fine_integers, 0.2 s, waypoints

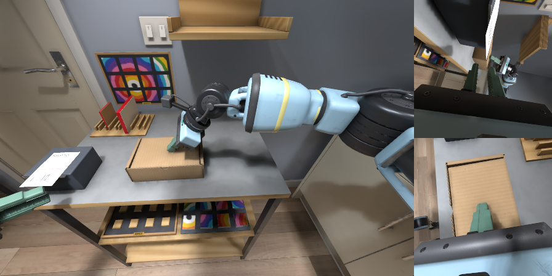R 583 44 879, 16 59 -79, 99 -8 15, 0. L 467 337 875, 57 -80 -19, 4 -20 98, 20. Base. Camera 235 -13 1194, 76 -12 -64, -15 -99 0
58263,4370,87879,-19318,-18807,-7963,0,46717,33746,87509,17268,4689,5071,2000,0,0,0

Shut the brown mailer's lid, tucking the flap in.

58174,4399,87105,-19365,-18838,-7770,38,47007,38097,87557,15698,5458,5514,2000,-8,-10,0
